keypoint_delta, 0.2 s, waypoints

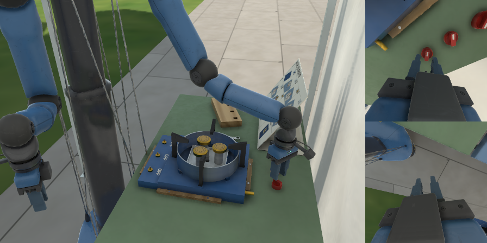R -381 587 569, 0 100 -1, 28 -1 -96, 24. L 322 706 806, 0 100 0, 85 0 53, 30. Base. Camera 768, -1 52 85, 100 1 0

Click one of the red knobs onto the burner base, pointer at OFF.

R499501500501500499501500499 L502508501499500503502500498 B500500500
